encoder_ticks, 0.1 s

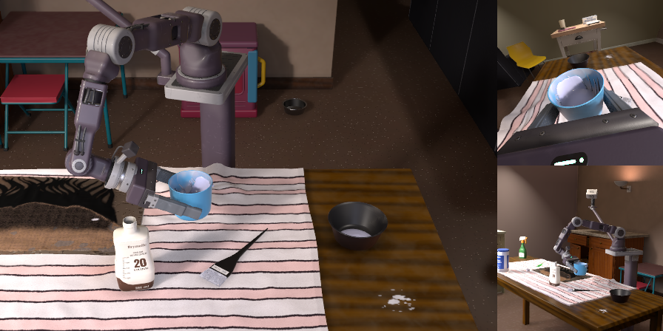R joints 14 73 2 77 50 81 25, 461 94 118, -29 86 -42, 95 33 2, 86. Camera 1531 483 943, -81 -21 -54, -25 97 1
2202,2878,2066,2929,2620,2973,2331,86

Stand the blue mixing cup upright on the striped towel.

2241,2972,2062,2795,2590,3018,2356,78
